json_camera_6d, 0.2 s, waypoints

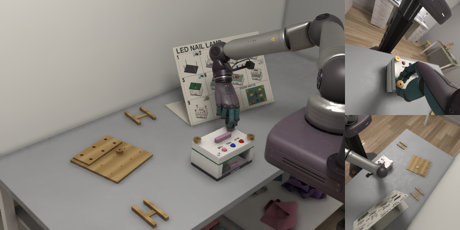R 191 25 1559, -4 87 49, 21 49 -85, 19, tips 16 29 125, 24 63 126, 6 63 125, -10 43 56, -22 42 51. Base. Camera 891, 3 -87 -49
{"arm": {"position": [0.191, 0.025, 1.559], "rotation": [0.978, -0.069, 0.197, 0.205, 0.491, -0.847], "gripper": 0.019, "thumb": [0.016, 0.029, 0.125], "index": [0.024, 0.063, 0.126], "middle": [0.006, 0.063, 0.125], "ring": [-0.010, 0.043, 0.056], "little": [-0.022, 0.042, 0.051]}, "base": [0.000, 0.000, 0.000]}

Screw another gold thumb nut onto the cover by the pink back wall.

{"arm": {"position": [0.191, 0.024, 1.558], "rotation": [0.874, -0.208, 0.439, 0.484, 0.447, -0.752], "gripper": 0.024, "thumb": [0.016, 0.027, 0.124], "index": [0.024, 0.066, 0.126], "middle": [0.006, 0.066, 0.125], "ring": [-0.010, 0.042, 0.056], "little": [-0.021, 0.042, 0.051]}, "base": [0.000, 0.000, 0.000]}
